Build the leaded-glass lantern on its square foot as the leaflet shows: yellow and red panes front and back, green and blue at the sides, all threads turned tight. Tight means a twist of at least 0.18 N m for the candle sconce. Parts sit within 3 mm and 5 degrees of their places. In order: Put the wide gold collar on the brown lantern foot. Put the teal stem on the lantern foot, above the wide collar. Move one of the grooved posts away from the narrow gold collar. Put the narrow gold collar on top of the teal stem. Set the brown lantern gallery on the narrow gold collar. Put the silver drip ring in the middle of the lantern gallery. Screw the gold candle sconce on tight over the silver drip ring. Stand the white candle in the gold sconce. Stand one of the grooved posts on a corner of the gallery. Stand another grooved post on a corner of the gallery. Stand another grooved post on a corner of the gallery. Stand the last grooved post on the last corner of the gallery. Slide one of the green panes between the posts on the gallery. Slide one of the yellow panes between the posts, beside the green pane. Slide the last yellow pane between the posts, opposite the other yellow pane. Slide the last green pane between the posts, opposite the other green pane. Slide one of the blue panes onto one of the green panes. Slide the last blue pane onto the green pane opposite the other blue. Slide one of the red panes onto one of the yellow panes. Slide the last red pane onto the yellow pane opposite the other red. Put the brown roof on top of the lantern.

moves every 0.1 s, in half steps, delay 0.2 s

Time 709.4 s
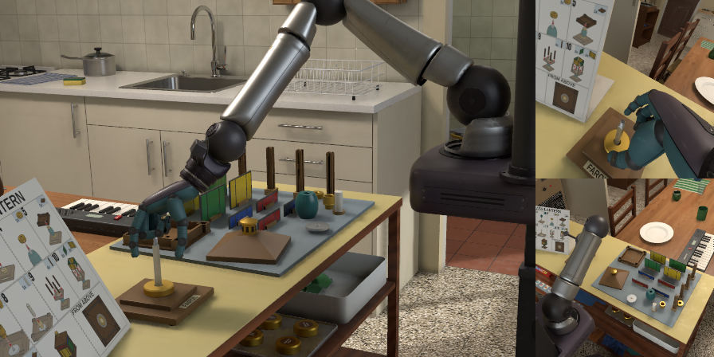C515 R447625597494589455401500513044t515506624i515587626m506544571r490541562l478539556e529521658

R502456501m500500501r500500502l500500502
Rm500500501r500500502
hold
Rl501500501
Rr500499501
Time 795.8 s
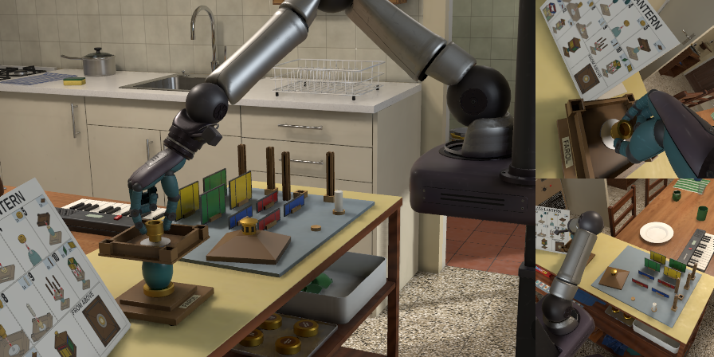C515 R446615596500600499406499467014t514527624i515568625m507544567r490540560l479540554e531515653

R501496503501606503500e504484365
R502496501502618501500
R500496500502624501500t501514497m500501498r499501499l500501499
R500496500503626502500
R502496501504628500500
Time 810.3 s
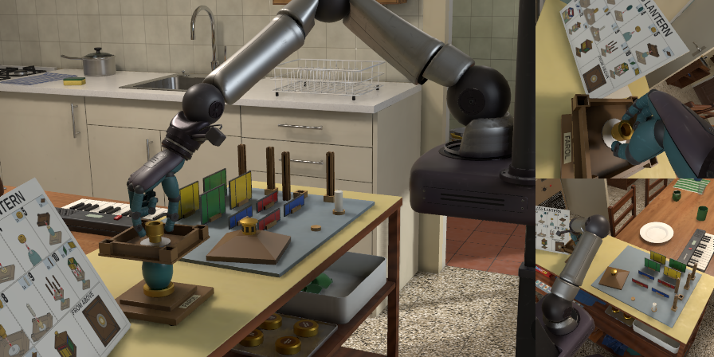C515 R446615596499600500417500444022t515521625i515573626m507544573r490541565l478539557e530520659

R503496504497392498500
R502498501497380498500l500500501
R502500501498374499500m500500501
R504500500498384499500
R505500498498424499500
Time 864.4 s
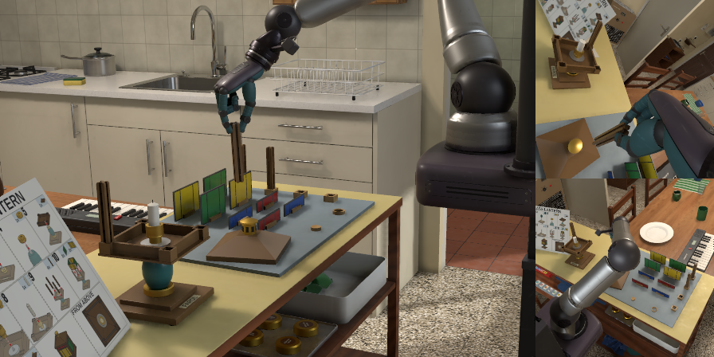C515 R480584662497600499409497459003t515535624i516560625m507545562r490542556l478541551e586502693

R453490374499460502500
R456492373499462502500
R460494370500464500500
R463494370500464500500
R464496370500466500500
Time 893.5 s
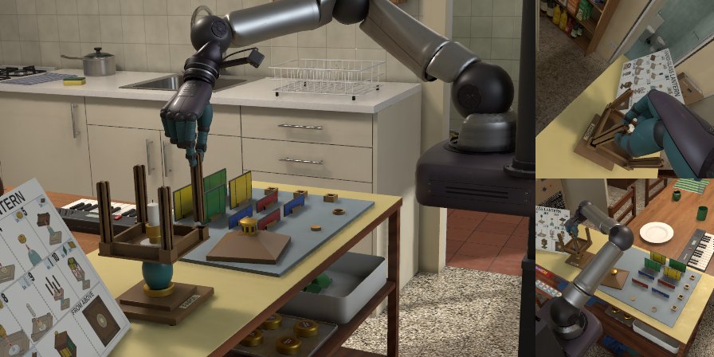C515 R466586604500600497462497408003t515535624i516560625m507545563r490543556l478542551e543523684

hold
R505506503499504502500
R504510505498506503500
R506510506
R503506504
R503508502
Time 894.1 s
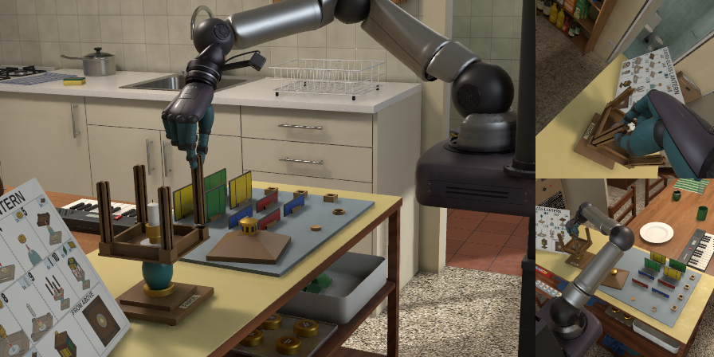C515 R466587605499600496460496408003t515535624i516560625m507545563r490543556l478542551e544522685

R502512501
R504518500
R504522500
R504522500
R502520501
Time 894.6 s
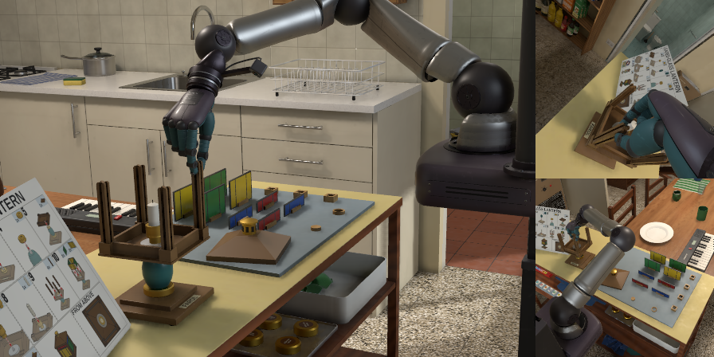C515 R466590605498600496460496409003t515535624i516560625m507545563r490543556l478542551e544523686

R502514501
hold
hold
hold
Rt501507498i501493498
R503498502t500499500i500499500
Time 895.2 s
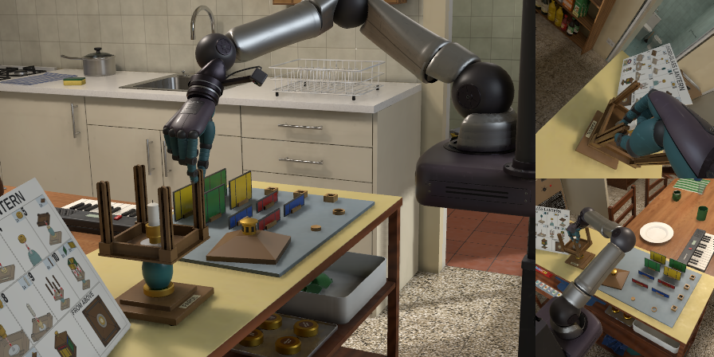C515 R466594605498600496460496409003t515535624i516560625m507545563r490543556l478542551e543525686

Rt500498500i500502500
R503494502t500496500i499504500
R503480499t500492500i499508500m500500502r500499502l500499501
R503462499m500497504r500496504l501498505
R503452499t500495500i500504500m499500505r500499505l500499503
R503454502t500499500m499500504r500499503l501498506
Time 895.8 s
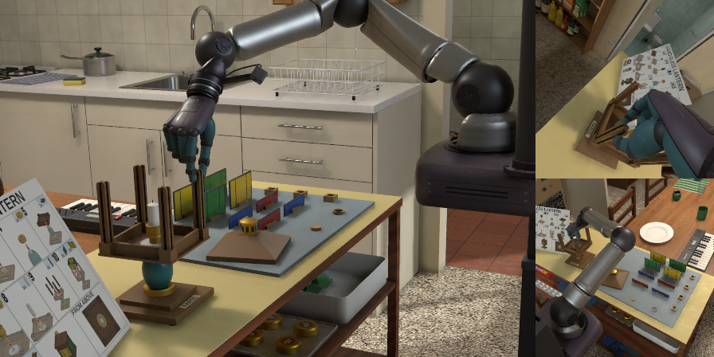C515 R466592605498600496460496409012t515528624i515566626m507545564r490543557l478542551e543524686

R503468502m499500507r500501504
Rr500500504
Rm500500505l500500502
Rr500500502
Rr500500502l500500501
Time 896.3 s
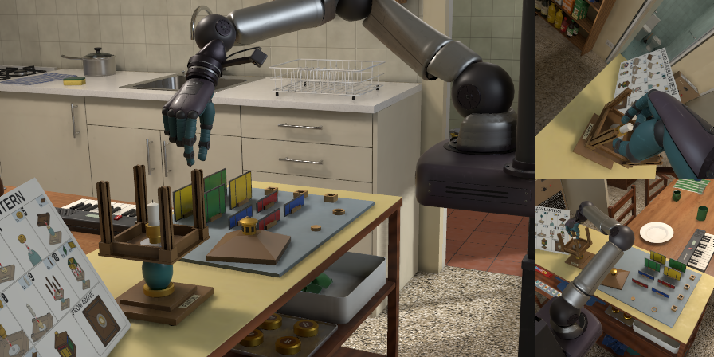C515 R466585605498600496460496409015t515526624i515569626m506543572r490541563l479539558e545521685

hold
Rt500496501i500505501m500500505
Rt500485502i500517502m499505523
Rt500472500i503527500m498528544r500499500
Rt501468498i506529498m498552545
Rt501476497i505519497m499556527
Ri506511497m502534507
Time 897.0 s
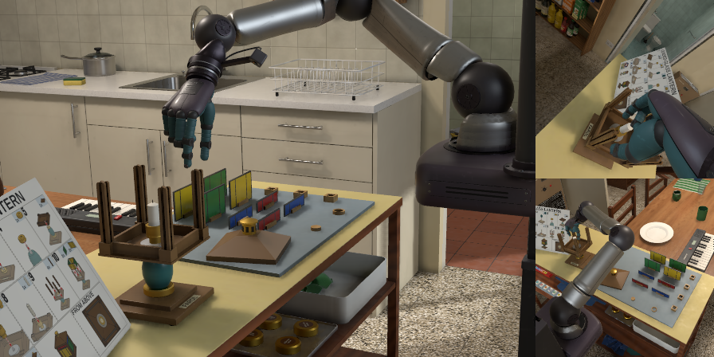C515 R466585605498600496460496409040t515512626i516585628m505548598r490541566l479539559e545521685

Ri504504499m502517500
hold
R503496504t500505501i501493501m501493500
R503490524500506500500t500511501i500485501m501488500
R501486551499514502500t499515501i500486501m500489500e529492523
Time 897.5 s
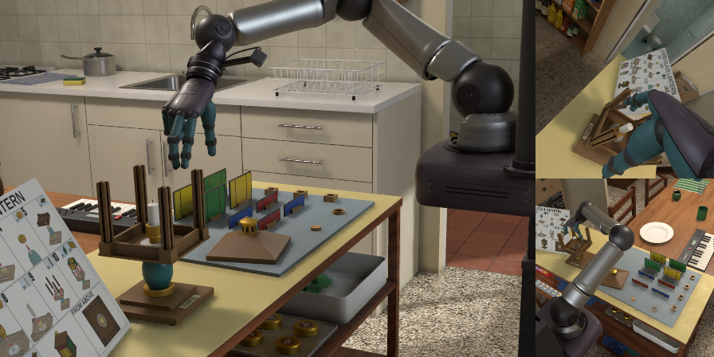C515 R466585605498600496460496409096t515488623i524606624m506605625r490540566l479539559e545521685

R502494583501526503500t499512500i500489500m500488500e550484534
R502506604503536504500t500511500i500488500m500488500e560480536
R502516613503542502500t500512500i500489500m500488500
R501520610503544502500t500512500i500489500m500488500
R502522604503544502500t500511500i500488500m500488500
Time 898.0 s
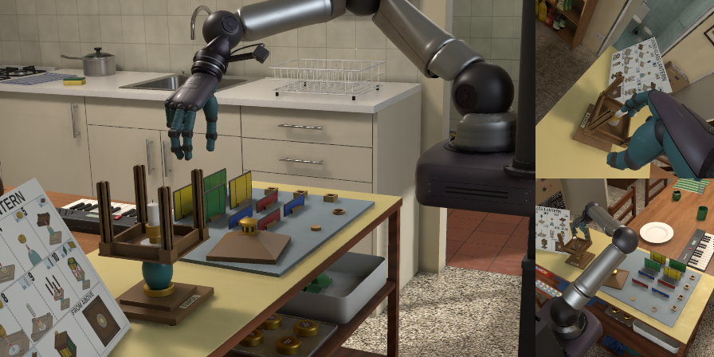C515 R465584617497600497448496415066t515505624i524586626m506587625r490540566l479539559e553518690

R502524599503544502500t500509500i500488500m500488500
R501526594503544502500t500509500i500489500m500489500
R500526591503544502500t500510500i500494500m500494500
R501526590504544500500t500500499m500498499
R501526590506544501500t501505499i499495499m500496499r500500499l500500499
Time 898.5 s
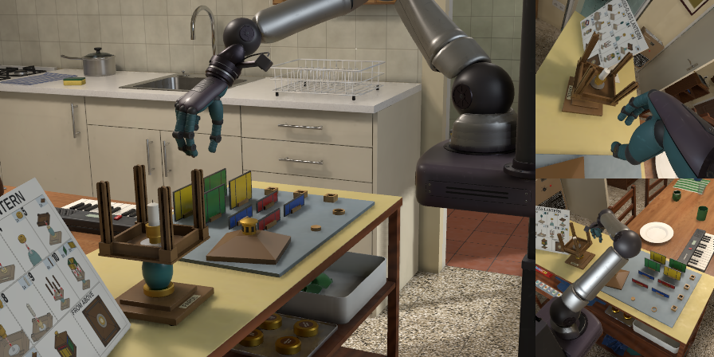C515 R465590640495600501422497437032t515521625i524568626m506568626r490540566l479539559e564511692

R500528587506546501500t500502500i500498500m500498500r500500501l501500500
R501530585506546501500t501508499i500496499m500496499r500500499l500500499
R499530584504544500500t501512497i500495498m500495498r500500497l501500497
R500530587504544500500t500501500i500502500m500501500r500500501l500500501
R499532589504544500500t499497501r500500502
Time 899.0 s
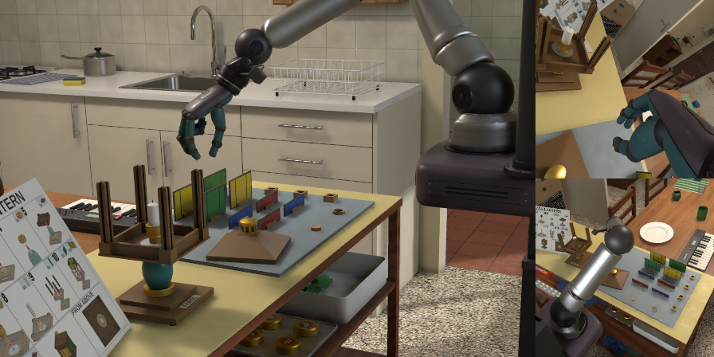C515 R464596660496600506405498468020t515529624i524563625m506563625r490540566l479539559e568503685

R499534589504544500500r500500502l500500502
R500536591505544498500
R499540593505544498500
R499544598505544498500
R498550602505544498500
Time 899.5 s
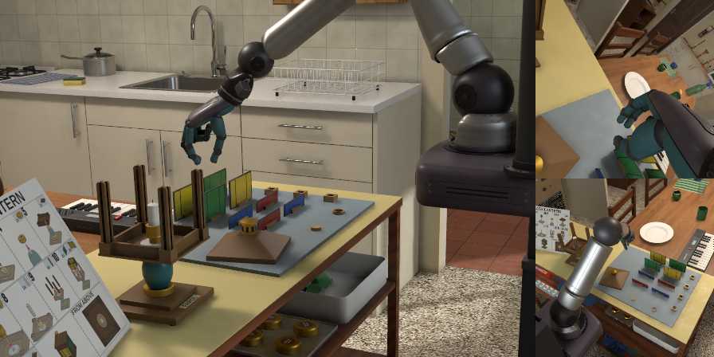C515 R464604680499600509400499501020t515530624i524564625m506564625r490540566l479539560e562499676

R501558606505542498500
R500566607505540498500
R499578600504536497500
R500584587503528499500
R500582557503518499500
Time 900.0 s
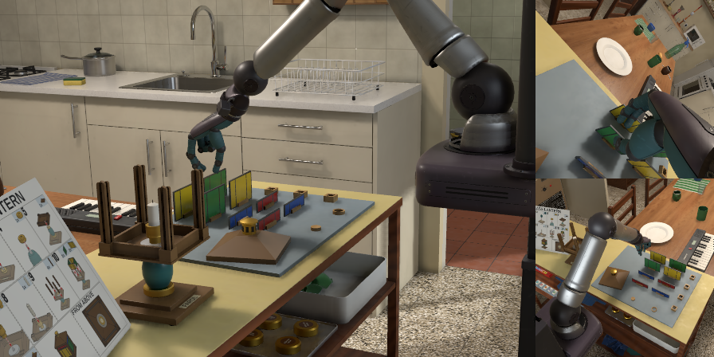C515 R463616703504599511406500534020t515529624i524564625m506564625r490540566l479539559e549504669

R502570529
R502544508
hold
hold
hold
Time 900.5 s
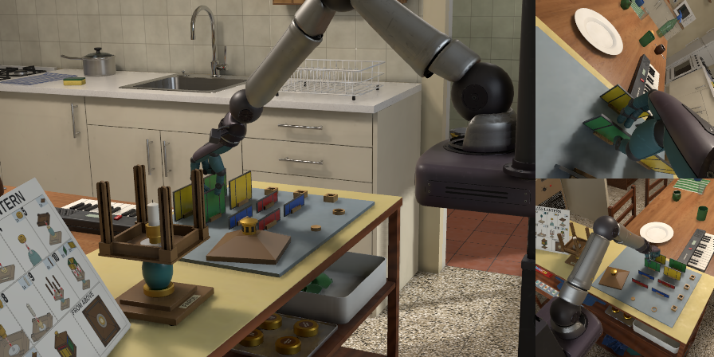C515 R463632715507599512411500546020t515529624i524564625m506564625r490540566l479539559e538516669

hold
hold
hold
R501500498
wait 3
Rt500505500i500495500m500496500
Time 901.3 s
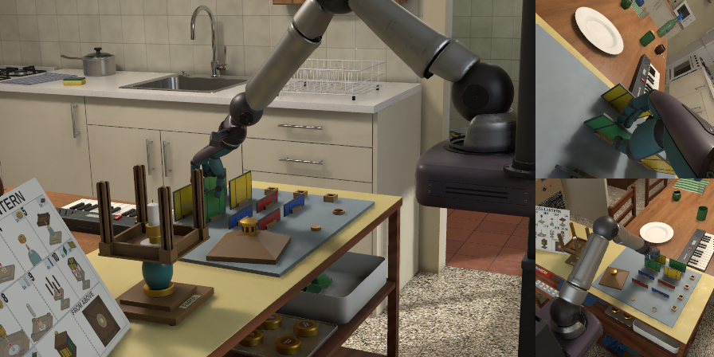C515 R462633715507599512411500546020t515529624i524564625m506564625r490540566l479539559e537517668

hold
Ri500495500m500496500
Rt500504500i500495500m500496500
Rt500504500i500495500m500496500
Ri500495500m500496500
Rt500504500i500495500m500495500
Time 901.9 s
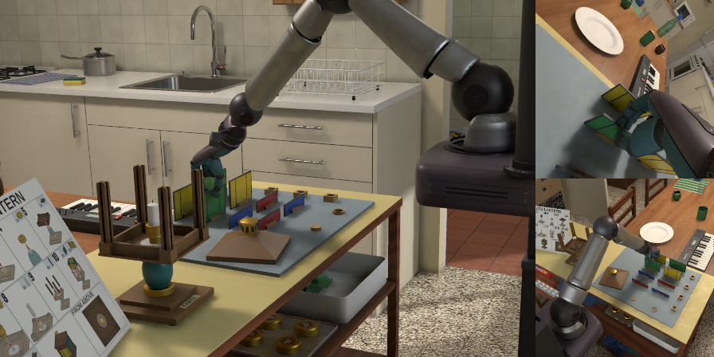C515 R462633715507599512411500546010t515535624i524559625m506559625r490540566l479539559e537517668

Rt500504500i500495500m500496500
Rt500499500i500499500m500495500
Rt500504498i499497498m500499499
Rt501511496i498495498m500497498r500500498l500500498
Rt502519493i498492497m499495497r500500497l501500497
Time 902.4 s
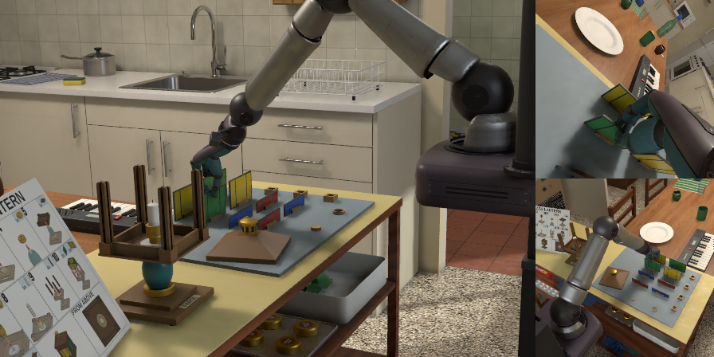C515 R462633715507599512411500546002t515537625i524553626m506554626r490540566l479539559e537516668

Rm499494497
Ri498491496m499493496r500500497l501501497
R503494499r500500497
R503476499l500500498
R501450494r500500497l500500498e528472511
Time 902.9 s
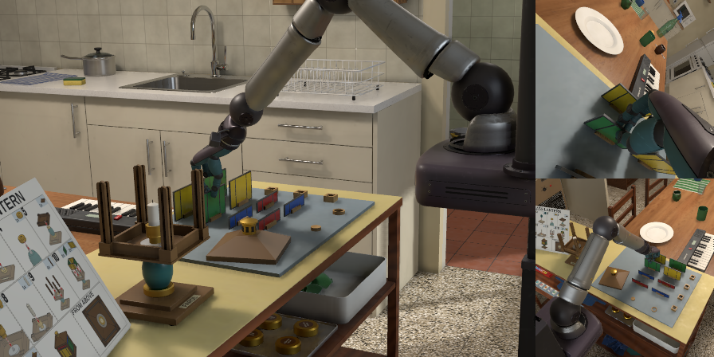C515 R462633715507599512411500546000t515539624i524553626m506554625r491540563l479539556e537517668

R500418484500496500500e547454510
R499398470500494500500r499501497l500501498e556444506
R497388452500488500500e561440497
R492390436500484500500e559442492
R490398423500480500500r500501498l500501499
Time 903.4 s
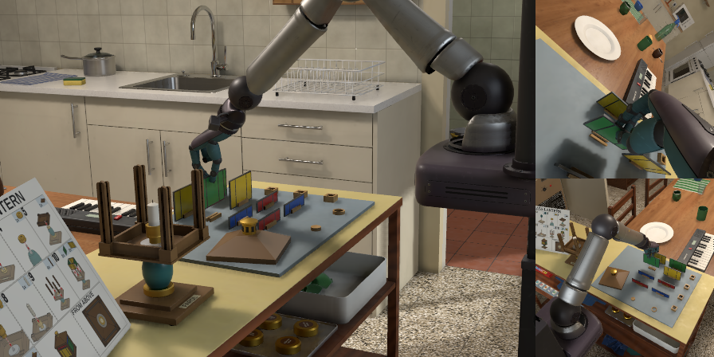C515 R462621713506599513410500545000t515539624i524553625m506553625r490540559l479540553e544509669

R488406411500476500500
R487414404500470500500
R488420397499466502500r500502499l500501499
R486428394499462502500
R488434390499460502500
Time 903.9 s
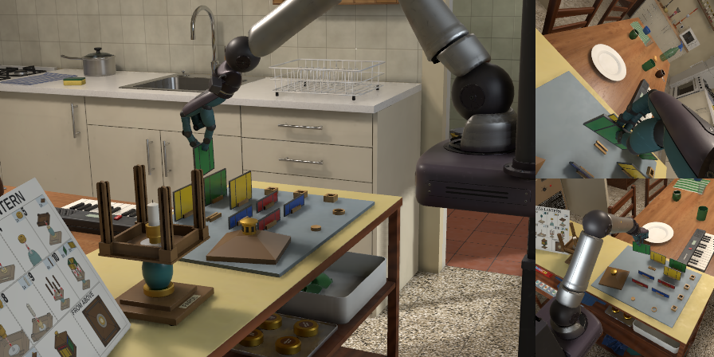C515 R459599696504599514404500530000t515539624i524553625m506553625r490541556l478541552e556497666

R486442389500458500500
R486448389499458502500
R485454391499456502500
R486456394499456502500
R486460396499456502500
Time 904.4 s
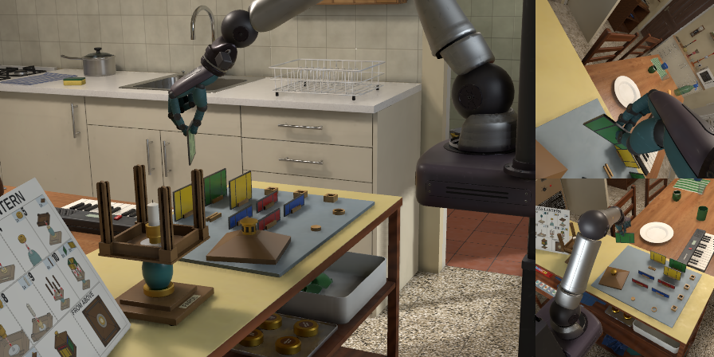C515 R456585671499599515400499499000t515539624i524553625m506553625r490543556l478542551e563493666

R488464397499456502500
R488468397497456501500e484522525
R488470397497456501500e475526525
R488472397499458502500e468530521
R486474396499458502500e463530514
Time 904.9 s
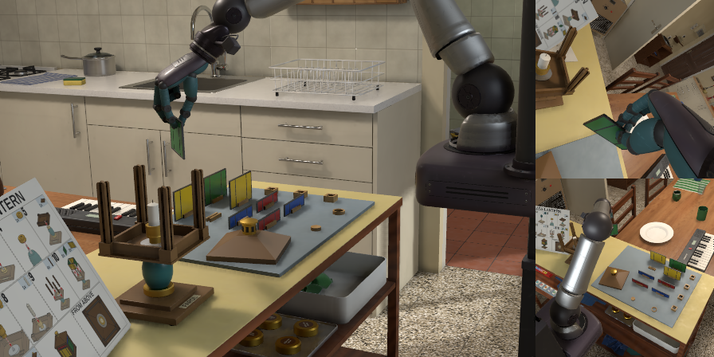C515 R452577647493599513406498466000t515539624i524553625m506553625r490543556l478542551e562495669

R487478395499456502500
R487478392499456502500
R486480389499456502500
R485482387497456501500
R485486382497456501500
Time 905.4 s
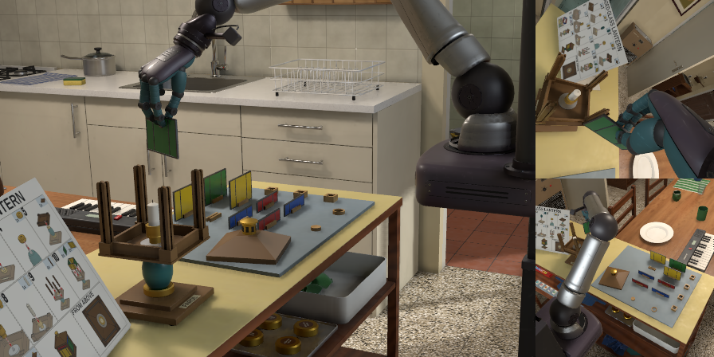C515 R448572624488599509423497436000t515539624i524553625m506553625r490543556l478542551e554502672

R484488379497458501500
R484492377499462502500
R484498379499466502500
R487510399499472502500
R493518425499480502500
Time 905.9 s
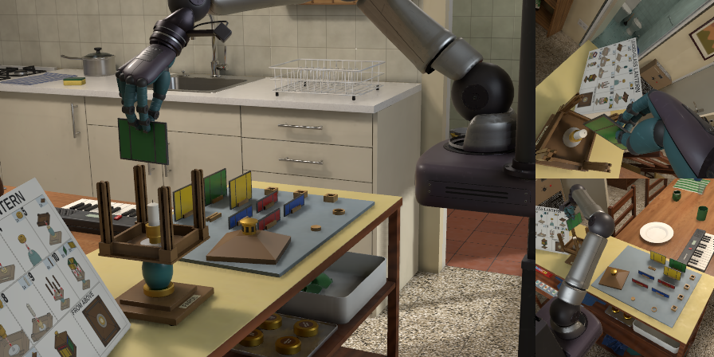C515 R444569597486599504448496415000t515539624i524553625m506553625r490543556l478542551e540511665

R497514460
hold
hold
hold
hold
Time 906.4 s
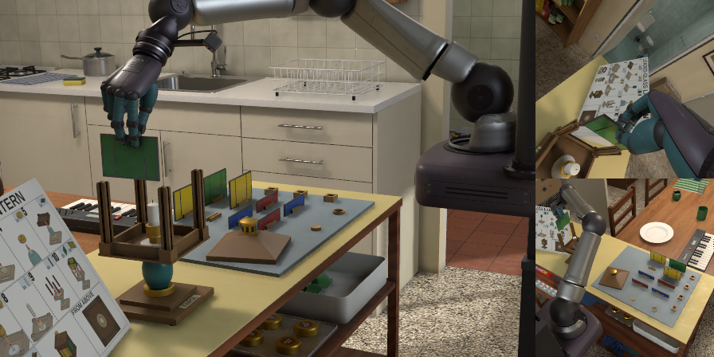C515 R442572581485599502460496408000t515539624i524553625m506553625r490543556l478542551e531517657

hold
R504504500
R504508500501498498500
R504510500
R504506500
R503506502
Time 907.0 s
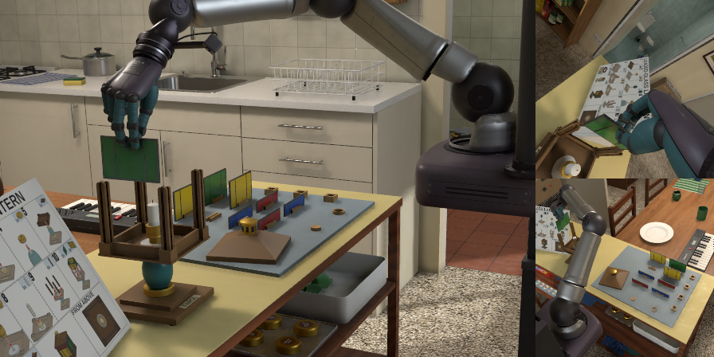C515 R442573581485599502460496408000t515539624i524553625m506553625r490543556l478542551e531518657

R503510502t501516494i498492497
R503512502e493512505
R503514502
hold
hold
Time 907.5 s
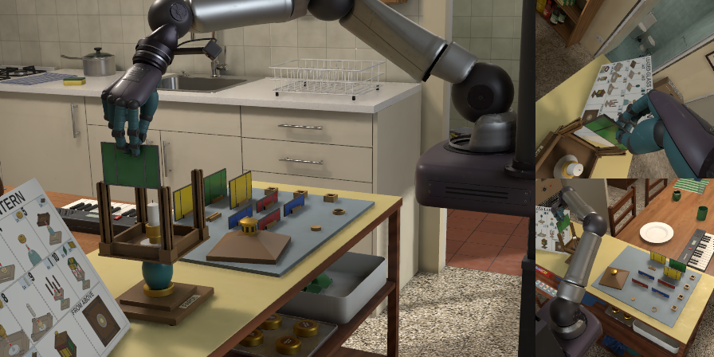C515 R442575581486599502461496408000t515539624i523553625m506553625r490543556l478542551e530519657

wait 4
R504496500
hold
hold
R503510502
R503526502
R503546502
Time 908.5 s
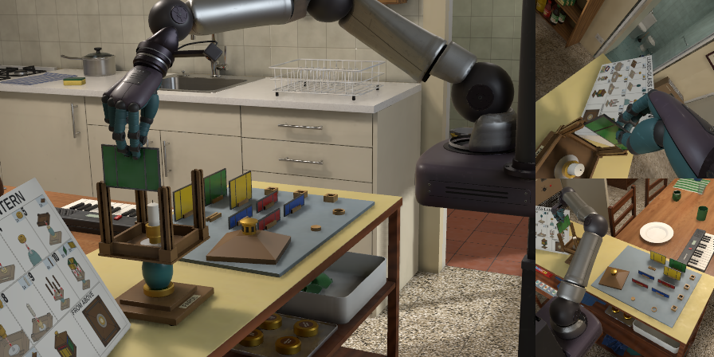C515 R442576581486599502461496408000t515539624i523553625m506553625r490543556l478542551e530519658

R503558502
R503568502
R504572500
R504570500
R504564500
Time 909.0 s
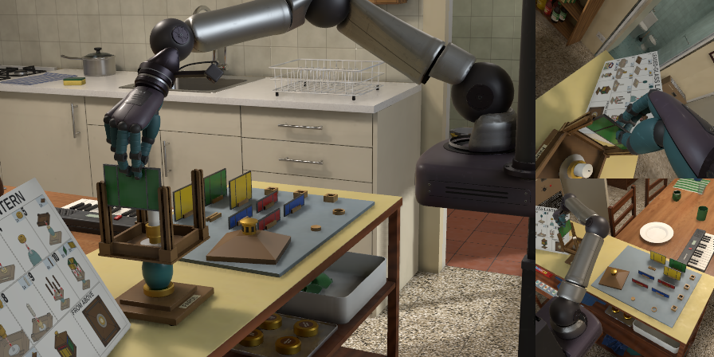C515 R442587581486599502461496408000t515539624i523553625m506553625r490543556l478542551e528523659

R503550502
R503536502
hold
R504506500
hold
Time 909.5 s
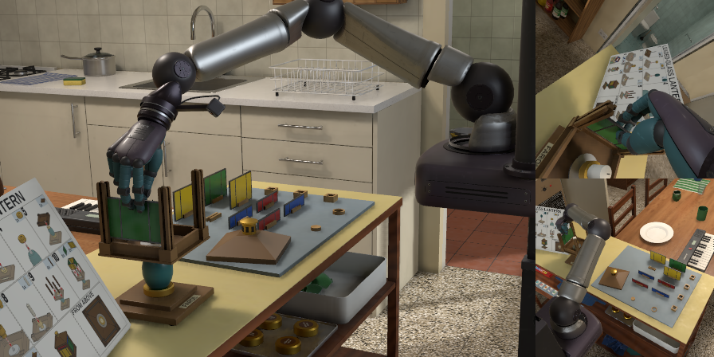C515 R442600582486599502461496408000t515539624i523553625m506553625r490543556l478542551e526528659

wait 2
R502498501t501508497i499496498m500497498
Rt501500500i500499500m500499500
Rt500498500i500502500m500502500
R503492502t500496500i500504500m500504500
R503470504t500491500i501513501m500510500r500499502l500499501
R502444513500502500500t500491500i500511500r500496503l501497503
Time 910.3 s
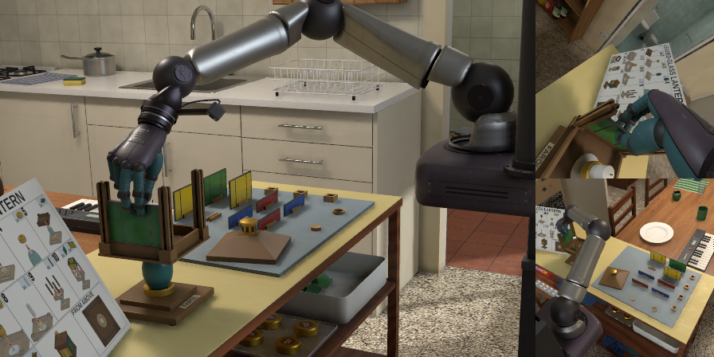C515 R442601581486599502461496408003t515537624i523554626m506555625r490543556l478542551e526528659

R505422540500510500500t500495500i500506499r500499505l501498506
R506418572500516500500i500501499r500499504l500499504e541456534
R507428602501524498500r500501505l500500502e550454546
R506448618501532498500r500499505l500500502e555456549
R507468627501538498500
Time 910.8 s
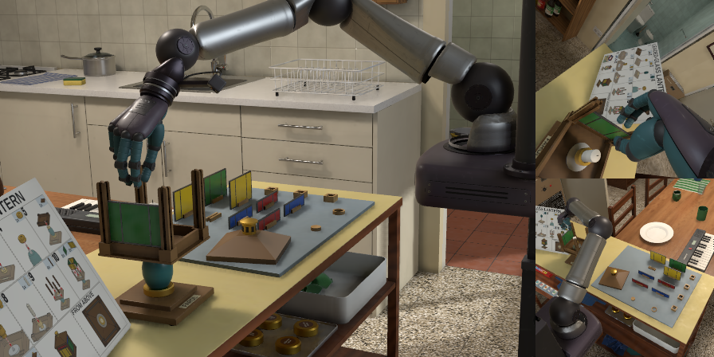C515 R443588590486599503455496411020t515529624i524564625m506564625r490541561l478540556e530522662

R507482632500540500500r500500502
R507490632500542500500r500500501l500500502
R506498629501544498500
R505504624503546499500
R507510620503546499500
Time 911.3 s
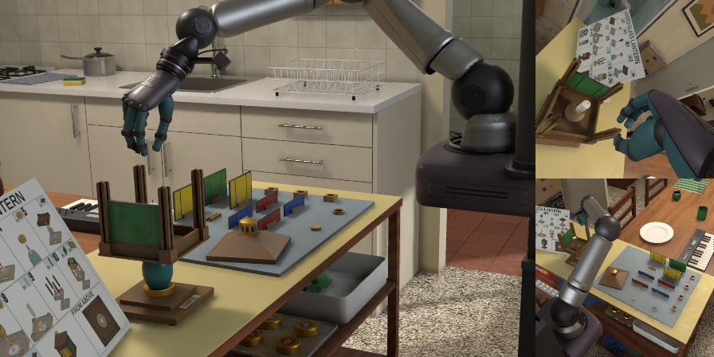C515 R443582618488599507431497428020t515529624i524565625m506564625r490540566l478540558e543512672

R506512618503546499500l501499501
R507514616500544500500
R506518613500544500500
R506522613501544498500
R505522615501546498500
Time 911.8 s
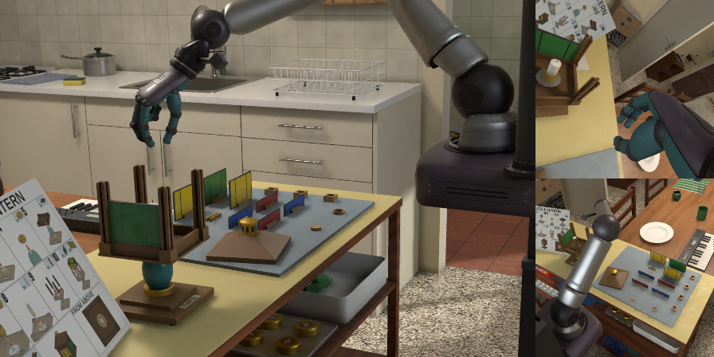C515 R444585645492599511410498456020t515529624i524565625m506564625r490540566l479539560e552504673

R505526615501546498500
R507530616502546501500
R506534618502544501500e489506496
R505536619503544499500e482514499
R506542622501544498500
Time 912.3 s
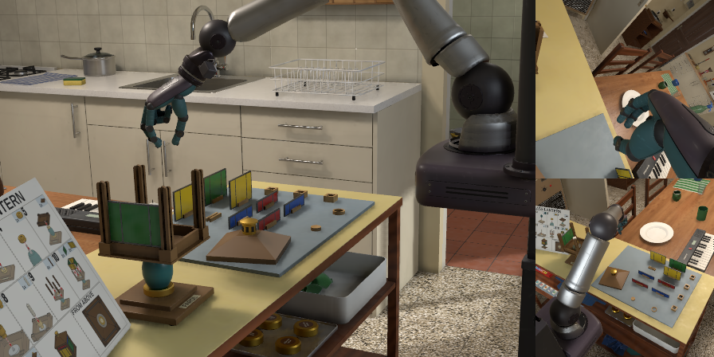C515 R445592670498599513401499490020t515529624i524565625m506564625r490540566l479539560e553502671

R506548622501544498500
R507554620500542500500
R506560618500538500500
R507566616500534500500
R505574610503532499500
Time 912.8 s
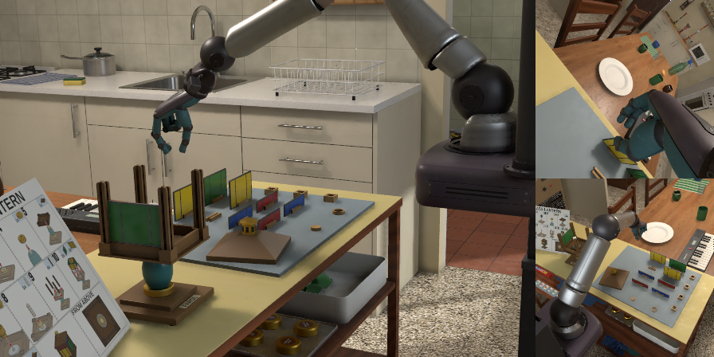C515 R445602697503599513403500523020t515529624i524565625m506564625r490540566l479539560e548507672

R506582601503528499500
R505592585502522501500
R504600566502516501500
R505592541
R503574520
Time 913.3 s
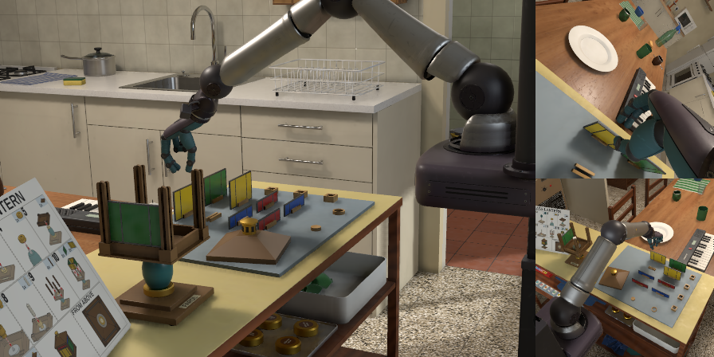C515 R446620720506599512410501544020t515529624i524565625m506564625r490540566l479539560e540519676

R503544506
hold
hold
hold
hold
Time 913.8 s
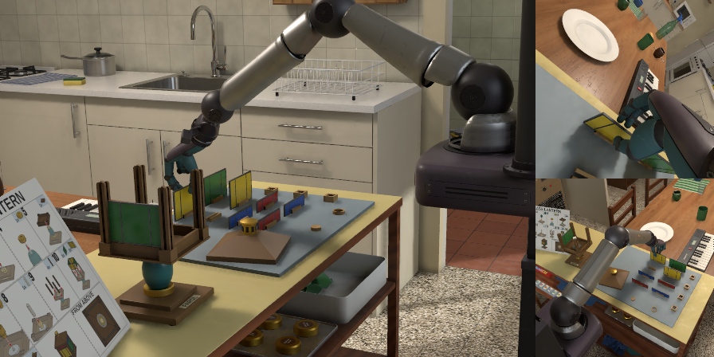C515 R446633724507599513411500546020t515529624i524565625m506564625r490540566l479539560e534529678

hold
R501500498
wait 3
Rt500504500i500496500m500496500
hold
Ri500495500m500495500
Rt500503500i500495500m500495500
Rt500503500i500495500m500495500
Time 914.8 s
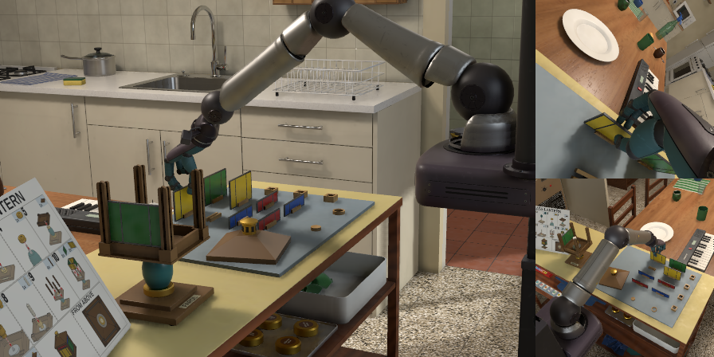C515 R446633724507599513411500546014t515533624i524561625m506561625r490540566l479539560e534529678

Rt500503500i500495500m500495500
Rt500503500i500495500m500495500
Rt500503500i500495500m500495500
Rt500504500i500495500m500496500
Rt500503499i499499499m500499499
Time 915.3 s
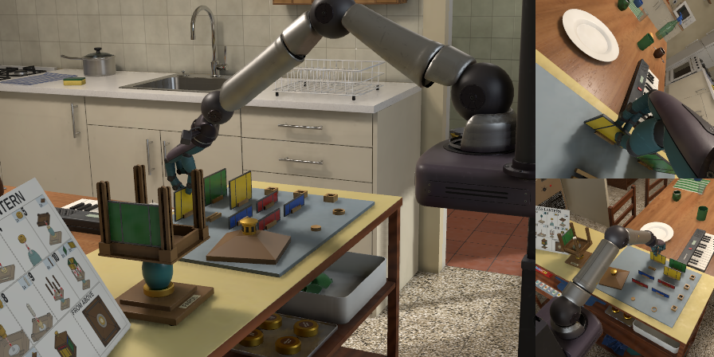C515 R446633724507599513411500546003t515536624i524554626m506554625r490540566l479539560e534529678

Rt501510497i498497498m500497498r500500498l500501498
Rt502516494i498494497m499494496r500500497l501500497
Rt502516494i498493497m499493496l501500497
Rt502516494i498491497m499491496r500500497l501500497
R501494498r500500497
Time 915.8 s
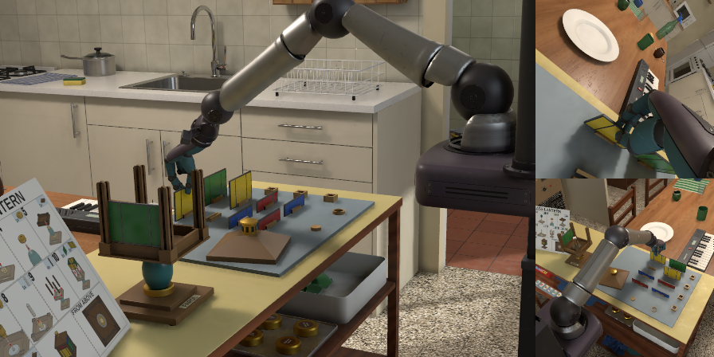C515 R446633724507599513411500546000t515538624i524553625m506553625r490540564l479539558e534529678

R502476497l500500498
R501454489r500500497l500500498
R498424474
R496406454r500501497l500501498
R493400434
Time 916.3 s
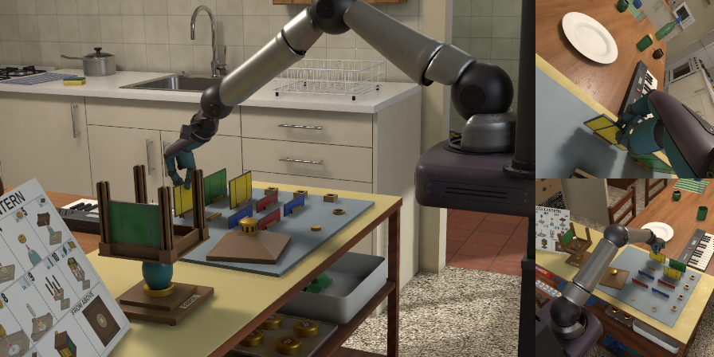C515 R446629723506599513411500546000t515538624i523552625m506552625r491540560l479539554e535527677

R493406418e519438453
R491414408500498500500t501516494r499501499l500501498e517442448
R491418401e515448444
R489424396
R488430393500498500500r500501499l500501499
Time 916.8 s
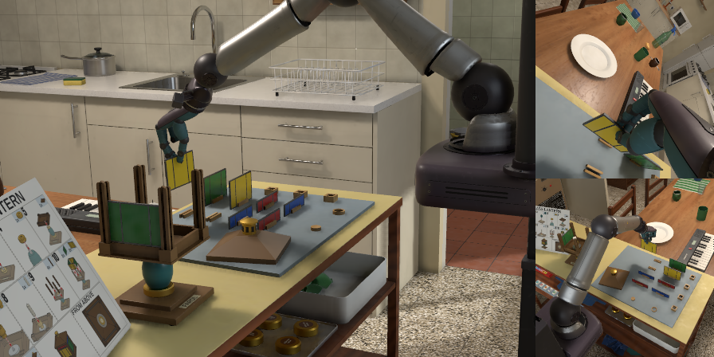C515 R444608707506599513411499546000t515538624i523552625m506552625r490541557l479541552e539513668

R489436389
R489438389500498500500
R490442387
R490444387502498501500
R489448384
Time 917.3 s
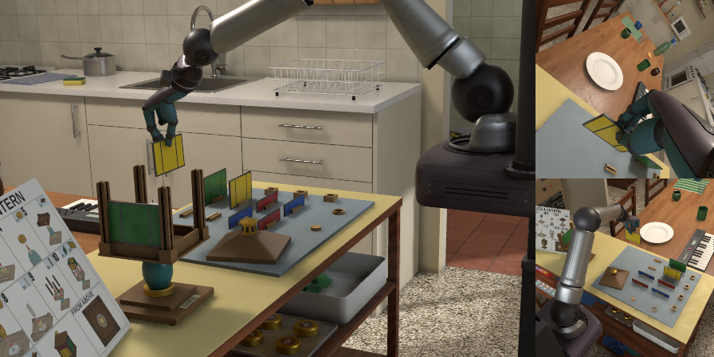C515 R441594682506599513410499544000t515538624i523552625m506552625r490542556l478542551e542503653

R487448383501496503500
R487452383
R489454384
R490458382500498500500e498498458
R488458381e495502459
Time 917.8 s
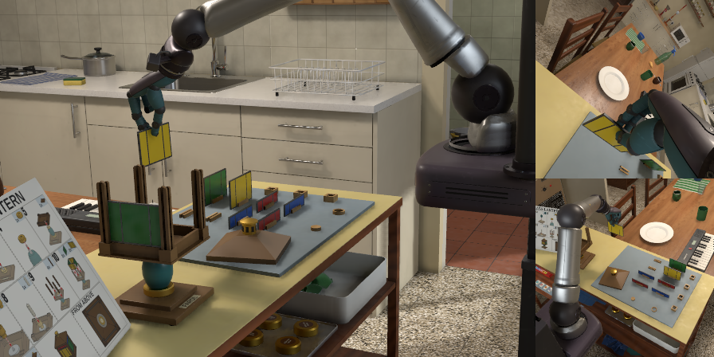C515 R438583656504599514410498543000t515538624i523552625m506552625r490542556l478542551e545499640

R489460380502496501500e492506457
R487462379
R488466377
R487470379499498502500
R487474379
